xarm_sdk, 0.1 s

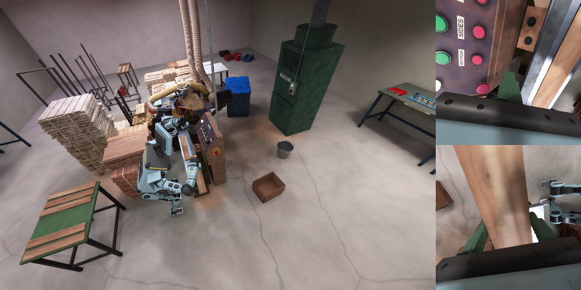R 469 -197 179, 0 -1 -100, -100 -2 0, 76. L 515 462 254, 39 -1 -92, -92 -2 -39, 0. Base. Camera 483 -1296 1660, 16 68 -71, 95 -30 -8
right.set_servo_cartesian([469.0, -196.9, 178.6, 179.9, -0.5, -89.1])
right.set_gripper_position(584)
left.set_servo_cartesian([514.7, 461.9, 254.1, -157.3, -0.6, -89.3])
left.set_gripper_position(0)
base.move(0.0, 0.0, 0.0)

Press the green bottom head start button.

right.set_servo_cartesian([469.0, -196.8, 179.6, 179.9, -0.5, -89.2])
right.set_gripper_position(508)
left.set_servo_cartesian([551.3, 460.4, 276.1, -147.4, -1.0, -89.4])
left.set_gripper_position(10)
base.move(-0.2, -0.1, 0.0)
